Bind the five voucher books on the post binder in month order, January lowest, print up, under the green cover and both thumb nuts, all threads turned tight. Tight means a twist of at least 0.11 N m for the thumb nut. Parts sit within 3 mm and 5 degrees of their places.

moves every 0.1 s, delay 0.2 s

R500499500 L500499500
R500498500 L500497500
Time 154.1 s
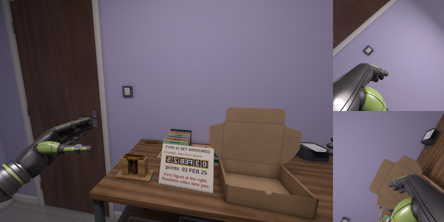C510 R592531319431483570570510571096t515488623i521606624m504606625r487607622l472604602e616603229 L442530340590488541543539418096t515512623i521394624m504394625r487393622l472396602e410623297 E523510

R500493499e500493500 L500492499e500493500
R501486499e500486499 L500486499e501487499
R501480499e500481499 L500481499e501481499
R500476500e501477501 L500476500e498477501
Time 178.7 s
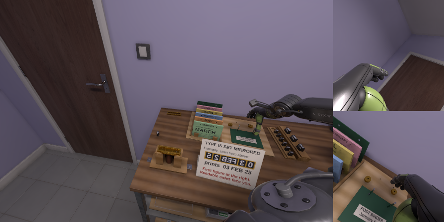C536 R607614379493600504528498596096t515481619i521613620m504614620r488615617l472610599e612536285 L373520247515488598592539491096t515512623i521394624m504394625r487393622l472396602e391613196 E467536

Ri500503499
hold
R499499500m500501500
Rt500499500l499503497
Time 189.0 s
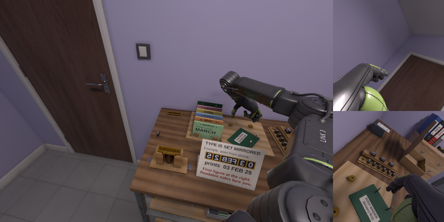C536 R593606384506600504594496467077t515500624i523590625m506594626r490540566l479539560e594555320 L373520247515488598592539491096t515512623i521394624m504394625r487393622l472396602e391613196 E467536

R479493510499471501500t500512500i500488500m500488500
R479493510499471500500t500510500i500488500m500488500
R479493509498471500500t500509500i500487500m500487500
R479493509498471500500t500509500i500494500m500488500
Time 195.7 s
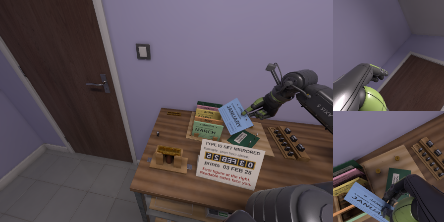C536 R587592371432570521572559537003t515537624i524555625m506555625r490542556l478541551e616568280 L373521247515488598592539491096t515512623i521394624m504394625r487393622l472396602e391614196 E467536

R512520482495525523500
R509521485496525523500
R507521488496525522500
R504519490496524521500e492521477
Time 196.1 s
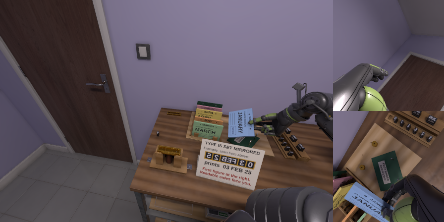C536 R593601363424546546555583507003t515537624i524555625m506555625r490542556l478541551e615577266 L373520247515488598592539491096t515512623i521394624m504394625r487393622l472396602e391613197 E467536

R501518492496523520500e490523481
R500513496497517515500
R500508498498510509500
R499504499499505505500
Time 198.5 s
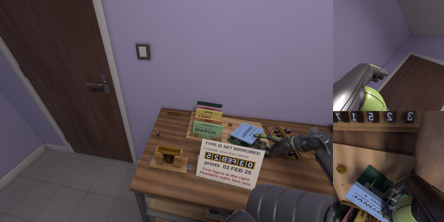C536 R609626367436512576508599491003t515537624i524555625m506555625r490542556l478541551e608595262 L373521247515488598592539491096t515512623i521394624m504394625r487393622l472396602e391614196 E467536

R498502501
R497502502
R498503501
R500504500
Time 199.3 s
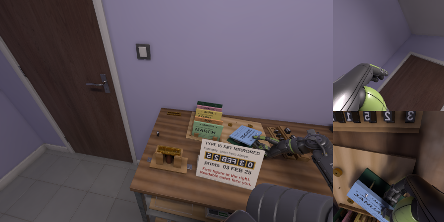C536 R609630367437512576509599491003t515537624i523556625m506554625r490543556l478541551e608596262 L373521247515488598592539491096t515512623i521394624m504394625r487393622l472396602e391614197 E467536

Rt500513495i499493498m500494497
R499500500499500499500t500505499i500498499m500498499
R500500499497500497500t500499500i500501500m500501500
R500500499494500495500t500497500i500503500m500503500
R500502498492501493500i500503500m500503500
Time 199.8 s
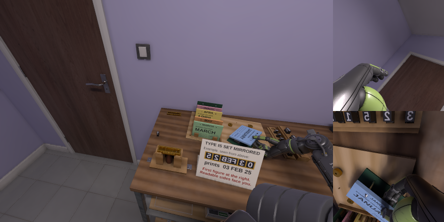C536 R609630367437513576509599490004t515536624i524556625m506555625r490543556l478541551e608596262 L373521247515488598592539491096t515512623i521394624m504394625r487393622l472396602e391614197 E467536

R500504497490501492500e507487504
R500504497488501490500e508484509
R500504497486501489500e508481510
R500503499487501490500t500502500i500501500m500502500r500499502l500499501
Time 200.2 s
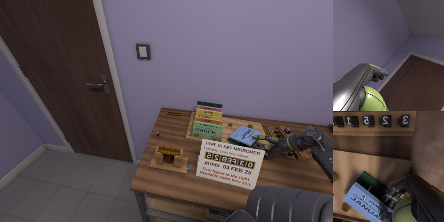C536 R609631367439528574518596479014t515530625i524559625m506558625r490543556l478541551e611590264 L373520247515488598592539491096t515512623i521394624m504394625r487393622l472396602e391614197 E467536

R500503499490501492500t500501500
R500502499493501494500r500499502l501499502
R500500499496501497500r500500502
Rr500500501
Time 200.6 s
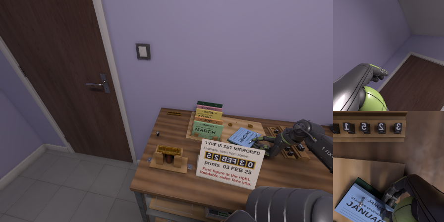C536 R610634365446549568531587461011t515534624i524560625m506560625r490542557l478541552e614583268 L373520247515488598592539491096t515512623i521394624m504394625r487393622l472396602e391613196 E467536

Rl500500501
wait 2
R501496497
R503492494500499499500t500498500i500502500m500502500
R503482494500497498500r500499502l500500501
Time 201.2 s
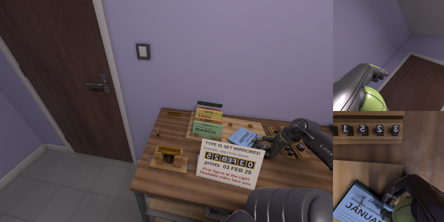C536 R610634365448553567533585458011t515534624i524560625m506560625r490542559l478540554e614581269 L373520247515488598592539491096t515512623i521394624m504394625r487393622l472396602e391613196 E467536

R500473498501494497500t500498500r500498503l501499503e502493500
R492466510502487492500t500498500i500501500m500501500r500498504l501499504e502489512
R484465522502479487500l501499504e502483524
R478472530502473484500r500500502l500500502e501479532
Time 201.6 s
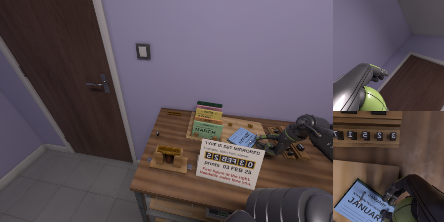C536 R611627363446554565537584460015t515532624i524562625m506562625r490541561l478540555e615579268 L373520247515488598592539491096t515512623i521394624m504394625r487393622l472396602e391613197 E467536

R475480533503471482500r500500502l500500502e498480536
R473486534504470481500r500500502e495482536
R473488534504470481500r500500502e492484536
R473489533503470482500
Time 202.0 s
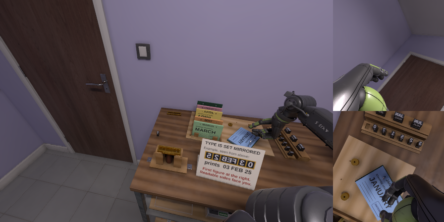C536 R603615374439566545567573483017t515531624i524562625m506563625r490540564l479539558e615571281 L373520247515488598592539491096t515512623i521394624m504394625r487393622l472396602e391613196 E467536

R472489533503470482500
R472490533504470481500
R472490533504470481500
R472489532504470482500
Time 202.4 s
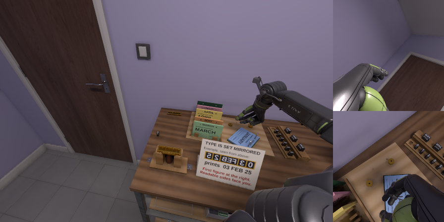C536 R592611388445581521583551522017t515531624i524563625m506563625r490540566l479539559e610563297 L373520247515488598592539491096t515512623i521394624m504394625r487393622l472396602e391613196 E467536

R471490531504470482500
R471492531504470481500
R471494531504470481500
R471497530504470482500e474488526
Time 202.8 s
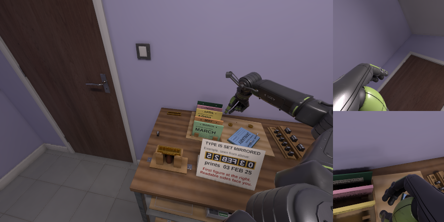C536 R581608402465593504574525562017t515531624i524563625m506563625r490540566l479539559e602557311 L373520247515488598592539491096t515512623i521394624m504394625r487393622l472396602e391613196 E467536

R473499528504472483500e476490523
R480498521503478487500
R487500513502485491500
R494498505
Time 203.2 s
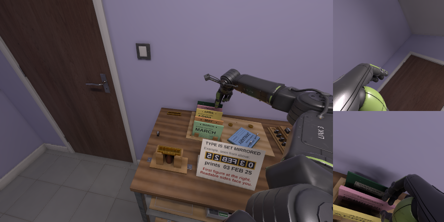C536 R569607416492600499543504590017t515531624i524563625m506563625r490540566l479539559e591552323 L373520247515488598592539491096t515512623i521394624m504394625r487393622l472396602e391613196 E467536

R499498500501498499500
hold
hold
hold
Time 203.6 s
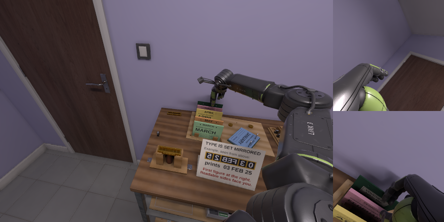C536 R566607420500600500530500595017t515531624i524563625m506563625r490540566l479539559e588552326 L373521247515488598592539491096t515512623i521394624m504394625r487393622l472396602e391614196 E467536

hold
R500498498
R500498497
hold
hold
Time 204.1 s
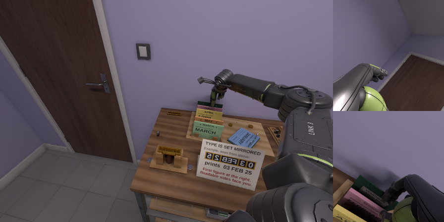C536 R566607420500600500530500595017t515531624i524563625m506563625r490540566l479539559e588552326 L373521247515488598592539491096t515512623i521394624m504394625r487393622l472396602e391614196 E467536

hold
R500505499
R500512499500501500500
R500515499
R500515499
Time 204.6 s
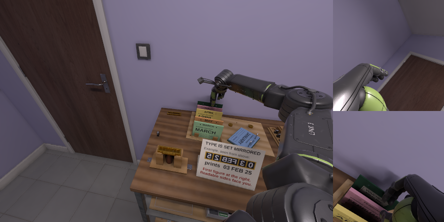C536 R566607419500600500530500595017t515531624i524563625m506563625r490540566l479539559e588552326 L373521247515488598592539491096t515512623i521394624m504394625r487393622l472396602e391614196 E467536

R499512499500500501500
R499508499
R500503498500500500500
hold
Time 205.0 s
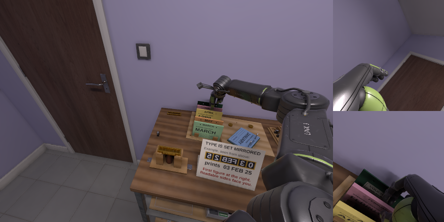C536 R566615420500600500531500595017t515531624i524563625m506563625r490540566l479539559e587554326 L373521247515488598592539491096t515512623i521394624m504394625r487393622l472396602e391614196 E467536

hold
Rt500504500i500495500m500496500
hold
R500498499i500495500m500495500
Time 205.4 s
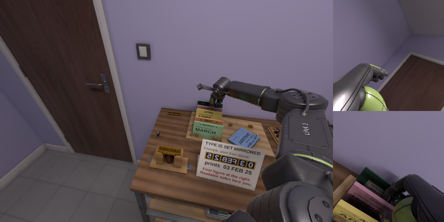C536 R566616419500600500531500595016t515531624i524562625m506562625r490540566l479539559e587554326 L373521247515488598592539491096t515512623i521394624m504394625r487393622l472396602e391614196 E467536

Rt500503500i500495500m500495500
Rt500503500i500495500m500495500
Rt500503500i500495500m500495500
Rt500503499i499498499m500499499
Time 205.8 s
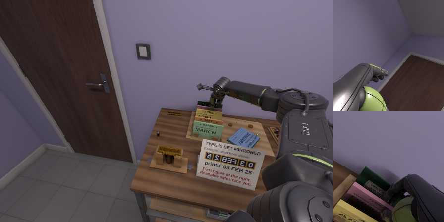C536 R566616419500600500531500595007t515535624i524556626m506556625r490540566l479539559e587554326 L373521247515488598592539491096t515512623i521394624m504394625r487393622l472396602e391614196 E467536

Rt501510496i498495497m500496497r500501498l500500498
Rt502518493i498492496m499493495r500500497l501500497
Rt502519492i498491496m499491495
Rt502518494r500500497l501501497
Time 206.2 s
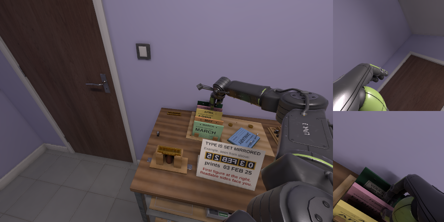C536 R566616419500600500531500595004t515536624i524555625m506555625r490540565l478539558e587554326 L373521247515488598592539491096t515512623i521394624m504394625r487393622l472396602e391614196 E467536

Rr500500497
Rl500500498
Rr500500497l500500498
hold
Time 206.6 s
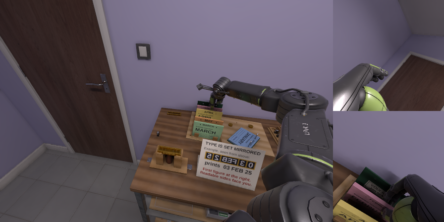C536 R566616419500600500531500595003t515537624i524555625m506555625r490540561l479540555e587554326 L373521247515488598592539491096t515512623i521394624m504394625r487393622l472396602e391614196 E467536

Rt502517493r500501497l500501498
hold
R500496499
R500488499m500492496r500501499l500501499
R500477499
R501463498
